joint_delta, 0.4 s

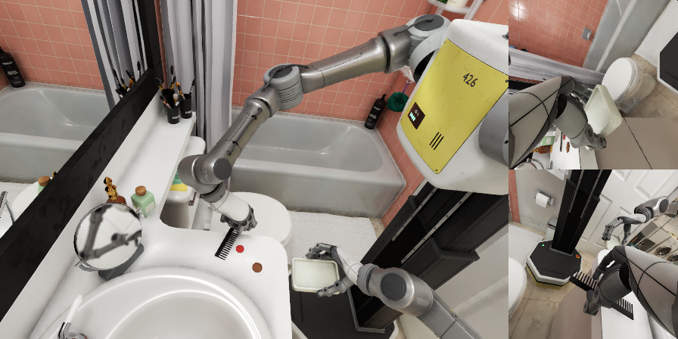R joints 69 8 -79 60 109 -85 -100, 534 68 7, -3 -7 -100, -94 33 0, 14, tips 16 30 122, 18 71 123, 7 48 70, -11 46 62. L joints -7 65 -67 132 -21 -26 1, 299 192 -8, 53 1 -85, -5 100 -3, 82, tips 11 -5 134, 25 -103 136, 7 -104 136, -11 -100 131. Torso joints 862. Camera 540 532 660, -5 -74 -67, -99 -4 11

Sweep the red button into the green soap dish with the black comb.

R499498499497497502498486t500504499i501496499m500500500r500499500 L500500500501500500500485t500462494i499519501m498518500r500500500
